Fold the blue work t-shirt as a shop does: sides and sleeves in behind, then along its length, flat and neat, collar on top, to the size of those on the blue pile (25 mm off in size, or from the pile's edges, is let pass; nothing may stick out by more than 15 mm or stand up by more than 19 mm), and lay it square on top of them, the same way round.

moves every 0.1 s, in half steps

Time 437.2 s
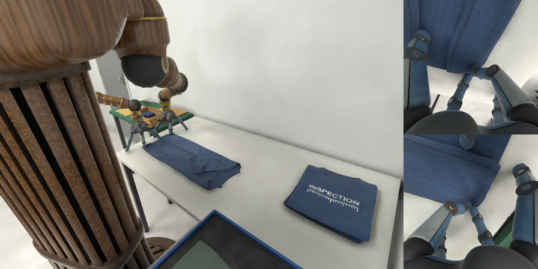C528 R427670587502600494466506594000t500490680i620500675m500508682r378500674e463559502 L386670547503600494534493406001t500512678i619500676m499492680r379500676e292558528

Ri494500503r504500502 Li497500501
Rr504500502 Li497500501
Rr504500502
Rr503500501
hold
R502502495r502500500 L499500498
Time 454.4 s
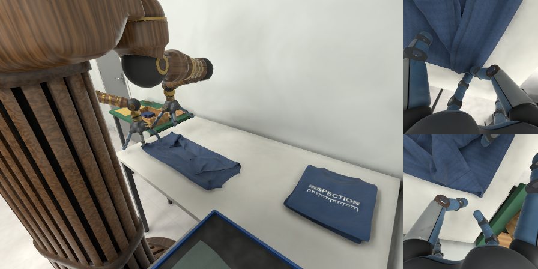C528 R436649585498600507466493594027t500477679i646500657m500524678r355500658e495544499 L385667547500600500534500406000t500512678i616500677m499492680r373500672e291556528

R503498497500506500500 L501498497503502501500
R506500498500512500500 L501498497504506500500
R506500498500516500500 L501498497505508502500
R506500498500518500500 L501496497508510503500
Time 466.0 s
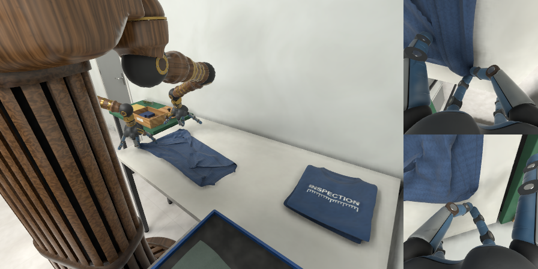C528 R450660601505594534514466593000t500494678i640500663m500510680r360500663e497549497 L377667544498598520518520404000t500511678i616500677m498491680r373500672e285553525

R504492490498502501500t500500499m500495497
R509486479498504501500t500493500i503500497m500502498r497500497
R514480472498506501500t500488500i505500496m500510499r494500495e520484496
R517476467496506502500t500486502i508500492m500512500r493500494
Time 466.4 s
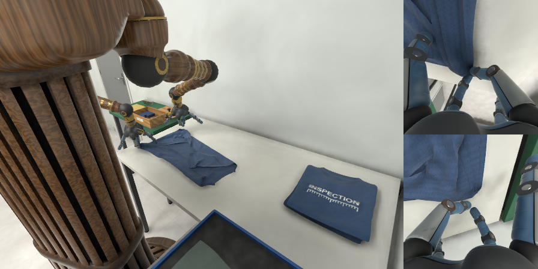C528 R452657597505594533518467593008t500486678i640500663m500513678r357500660e501547496 L377667544498598520518520404000t500511678i616500677m498491680r373500672e285553525

R517472463496506500500t500491501i508500493m500510501
R517472458494508500500i505500496m500505500
R522474454494508500500i505500496
R524474449494510500500i501500498e532478489
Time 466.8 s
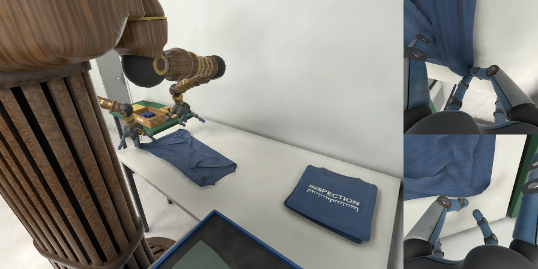C528 R455651588507595529523470593021t500479679i646500657m500520679r354500657e510542493 L377667544498598520518520404000t500511678i616500677m498491680r373500672e285553525

R524478442492510501500
R525482440492510501500t500501500i501500499m500499500
R527488435492510501500i505500496
R528492428492510501500i505500496e541490474
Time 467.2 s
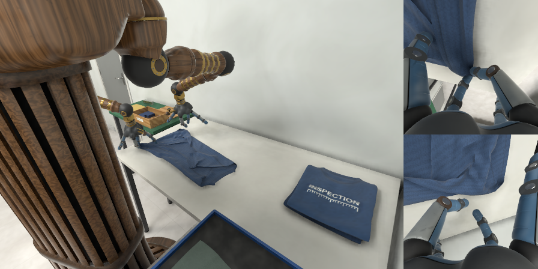C528 R460648576508597524530474592020t500480679i643500660m500520679r354500657e519538488 L377667544498598520518520404000t500511678i616500677m498491680r373500672e285553525

R528494421493510503500e544490471
R530494416491510504500e548492465
R532496411490512502500e545496464
R532496406490512502500e549492458
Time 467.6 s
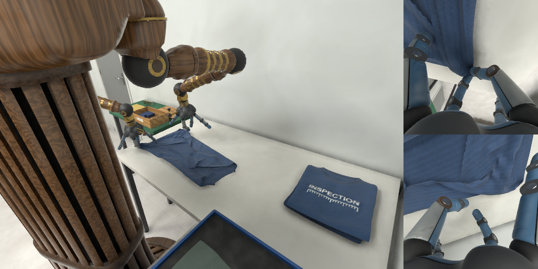C528 R467647556508598518539480590020t500480679i645500659m500520679r354500657e530535480 L377667544498598520518520404000t500511678i616500677m498491680r373500672e285553525

R533496402491512504500e552494452
R532496400491512504500e549494451
R533498397491512504500e549496447
R532498396491510504500e550496442
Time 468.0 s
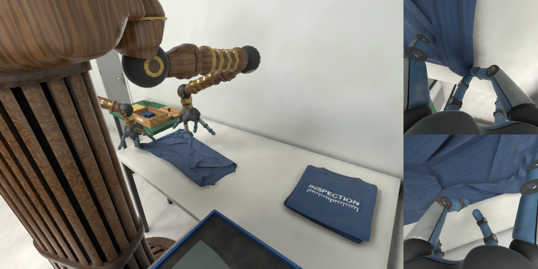C528 R474647534506599512547486587020t500480679i645500659m500520679r354500657e542533468 L377667544498598520518520404000t500511678i616500677m498491680r373500672e285553525

R528498395491510504500e547496441
R526498396491512504500e541494444
R522500398491512504500e539498443
R519500401491510504500e538498441
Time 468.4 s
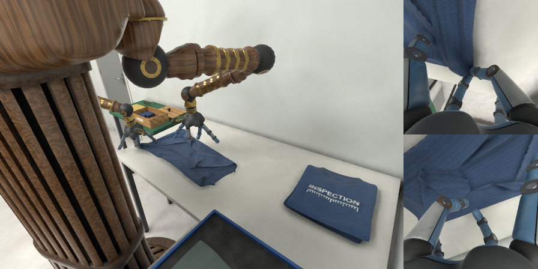C528 R479646511504600507554492584020t500480679i645500659m500520679r354500657e552532454 L377667544498598520518520404000t500511678i616500677m498491680r373500672e285553525

R517500406491510504500e533502443
R514500410492510506500e529498445
R511504411492508506500
R509506414491508504500
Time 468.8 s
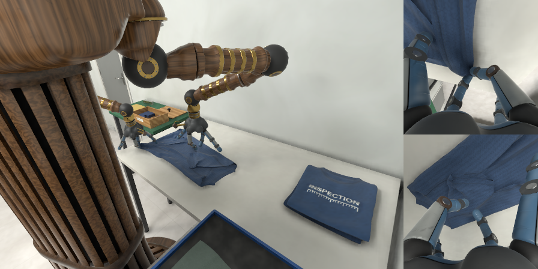C528 R481647491500600501560499580020t500480679i645500659m500520679r354500657e559532440 L377667544498598520518520404000t500511678i616500677m498491680r373500672e285553525

R507510417491508504500
R505512420493508505500e517504452
R503512423493508505500e515506453
R501514426493508505500e514510451
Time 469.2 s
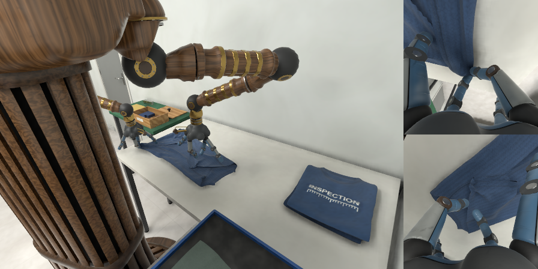C528 R482649474497600496565505576020t500480679i645500659m500520679r354500657e564533428 L377667544498598520518520404000t500511678i616500677m498491680r373500672e285553525

R499516431495506504500
R498514434494506502500
R498514438494506502500
R496514443495504504500
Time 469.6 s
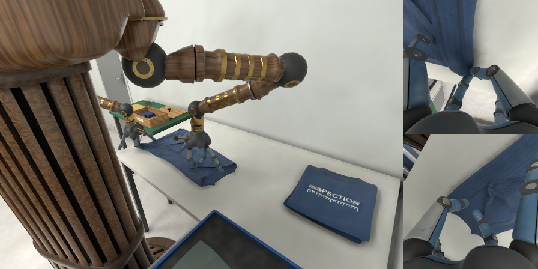C528 R482653460494600493568509573020t500480679i645500659m500520679r354500657e566537417 L377667544498598520518520404000t500511678i616500677m498491680r373500672e285553525

R495514448495504504500e505506470
R495512452495504504500
R496510458
R495508463496502502500
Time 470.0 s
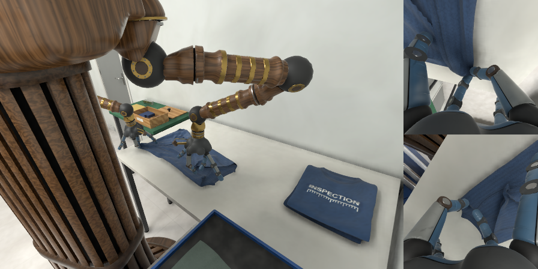C528 R481656450491599491569513571020t500480679i645500659m500520679r354500657e567538410 L377667544498598520518520404000t500511678i616500677m498491680r373500672e285553525

R496506476
R497502488498502501500
hold
R500498500
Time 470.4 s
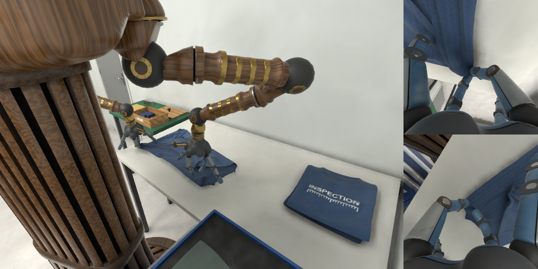C528 R480656448490599490570514570020t500480679i645500659m500520679r354500657e567539407 L377667544498598520518520404000t500511678i616500677m498491680r373500672e285553525

hold
hold
R499500498
hold
R497500499
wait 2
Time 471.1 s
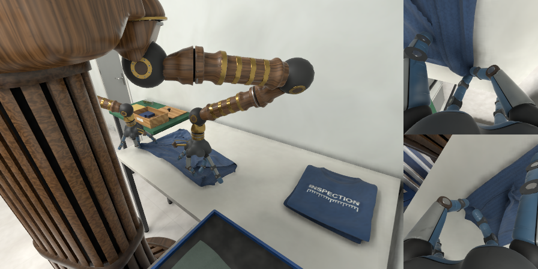C528 R480656448490599490570514570020t500480679i645500659m500520679r354500657e567539408 L377667544498598520518520404000t500511678i616500677m498491680r373500672e285553525

R499500498
R498506496
R495514493
R492520492
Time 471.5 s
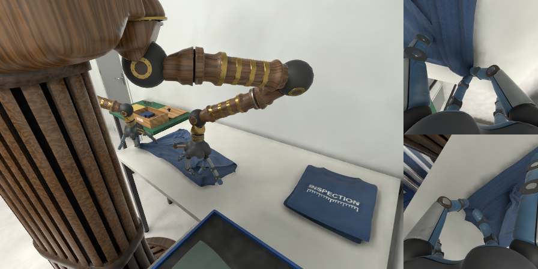C528 R480659448490599490570514570020t500480679i645500659m500520679r354500657e566541408 L377667544498598520518520404000t500511678i616500677m498491680r373500672e285553525

R492522492
R495526493
R495528493e496520506
R496526495e495518509
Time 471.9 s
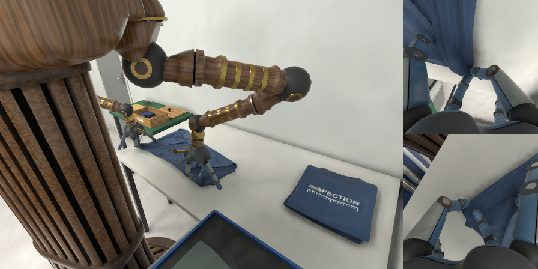C528 R479665447490599490570514570020t500480679i645500659m500520679r354500657e565546408 L377667544498598520518520404000t500511678i616500677m498491680r373500672e285553525

R497524497e496516506
R497522497
R498516496
R502508495
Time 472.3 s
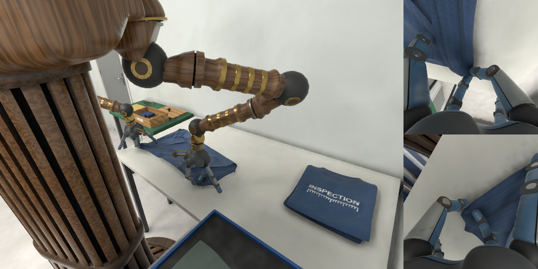C528 R479669446490599490570514570019t500480679i645500659m500519678r354500657e565549408 L377667544498598520518520404000t500511678i616500677m498491680r373500672e285553525

R506502493
R509500490
R512500486m500502501
R513500484
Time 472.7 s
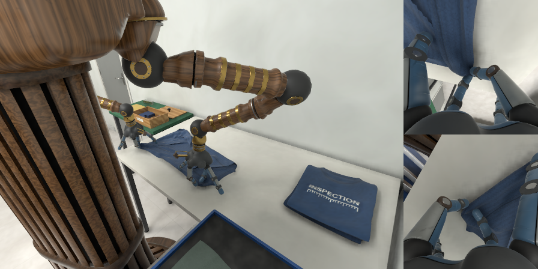C528 R481669444490599490570514570018t500480679i645500659m501519678r354500657e565548405 L377667544498598520518520404000t500511678i616500677m498491680r373500672e285553525

R513500484
R514500486m498502502
R512500486
R508500488m498503502
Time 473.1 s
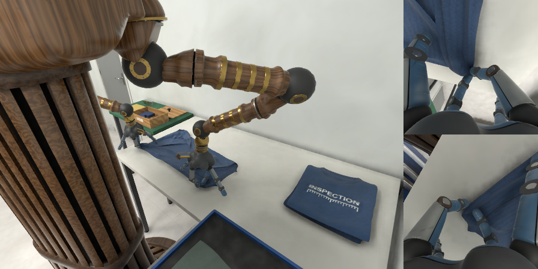C528 R483669442490599490570514570019t500480679i645500659m501519679r354500657e566546402 L377667544498598520518520404000t500511678i616500677m498491680r373500672e285553525

R507500491m497503501
R504502494
Rm497503501
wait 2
Lt500481488i503500499m502532476r496500497
Rm497504502 Lt500492494i514500493m502515487r490500493
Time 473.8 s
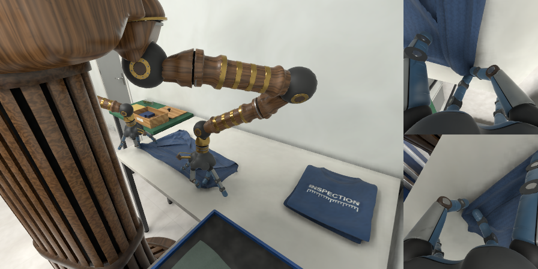C528 R484669441490599490570514570019t500480679i645500659m500519678r354500657e566545400 L377667544498598520518520404000t500511678i617500676m498491680r372500672e285553525

Lt500505499i517500491m502495496r483500487
Lt500510501i521500487m502488499
Lt500512502i516500489m502488500r491500492
Rm498504502 Li513500490m501489502r495500495
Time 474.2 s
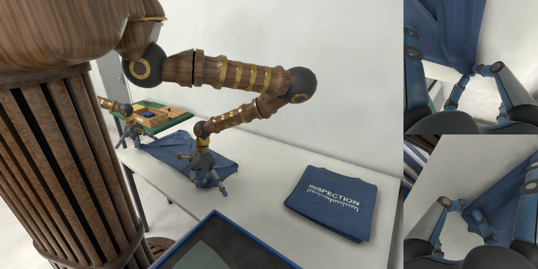C528 R484669441490599490570514570019t500480679i645500659m500519679r354500657e566545400 L377667544498598520518520404021t500521678i640500663m500481678r357500661e285553525

Lt500502501i508500493m500496501
Lr497500497
Lt500498500i502500498m500501500
Rm498505502 Li502500498m500501500
R501498497
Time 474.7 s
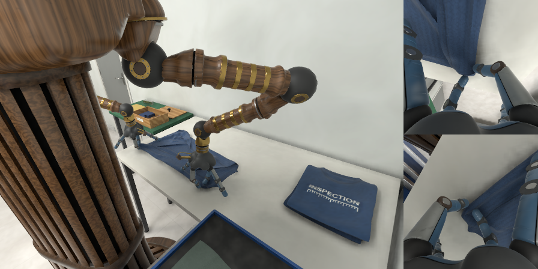C528 R484669441490599490570514570019t500480679i645500659m500519679r354500657e566545400 L377667544498598520518520404023t500521679i644500660m500479679r354500657e285553525

R501492497m499505502
R500488500 Li503500497
R498484501500498500500m500502501
R497482499m501498500 L497496499
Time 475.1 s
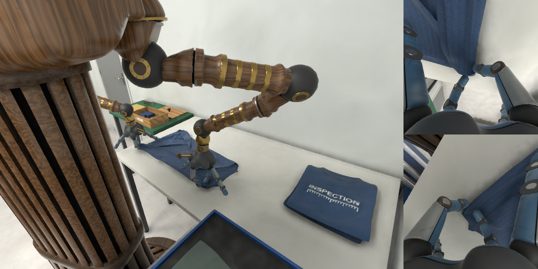C528 R485667441490599490570514570024t500480679i645500659m499524680r354500657e567543400 L377667544498598520518520404022t500521679i644500660m500479679r354500657e285553525

R497480499502498499500m501497499e501484513 L498494501
R496478500502496499500e502482514 L496490502
R496476500502494499500m501498499 L496488502
R497476503501494497500 L499486503
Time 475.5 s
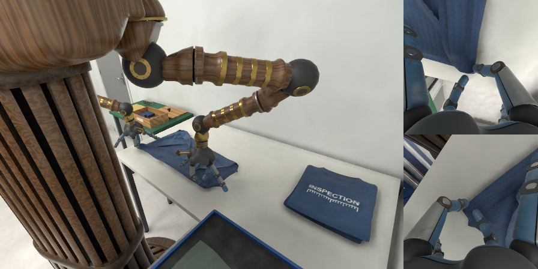C528 R484662441491599491567513573021t500480679i645500659m500521680r354500657e567539402 L377665545498598520518520404022t500521679i644500660m500479679r354500657e284552525

R495478509501494497500 L501484502e503486507
R491476519504490498500 L501480502497500499500e501480508
R486472534504486498500 L502480504
R481470553505484496500 L502478506
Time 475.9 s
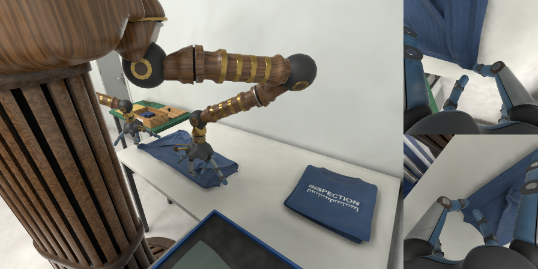C528 R483657446493599492562510578021t500480679i645500659m500521679r354500657e567536408 L378662545499598519518519403022t500521679i644500660m500479679r354500657e284549526

R477472568505482496500 L505474507498500501500
R472474579507478495500e482488596 L515468511
R469476587507478495500e476486603 L527464517497498499500
R470480588507478495500e473490596 L533464523496498500500
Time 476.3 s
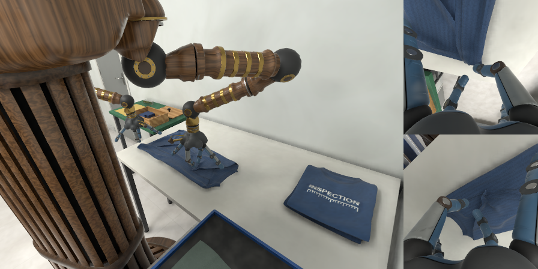C528 R477651463498600496549505587021t500480679i645500659m500521679r354500657e563534428 L381655548498598518518518403022t500521679i644500660m500479679r354500657e286545529

R473486585509478496500e473492581 L542464528496498500500
R474492578510480498500e473492570 L547466530496498500500
R476496573507482497500 L548474527496496500500
R479500569507482497500 L548484526
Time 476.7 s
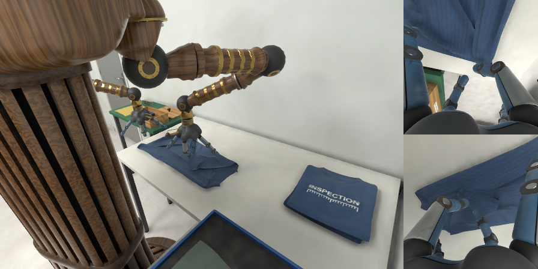C528 R472649480500600500537499593021t500480679i645500659m500521679r354500657e557532445 L390649554498599514520515403022t500521679i644500660m500479679r354500657e295543534

R478502568508482499500 L548492526497498499500e550500522
R479504565508484499500 L548496526497498499500
R481506564508484499500 L547498524497496499500
R482508562508484499500e474500541 L548500521
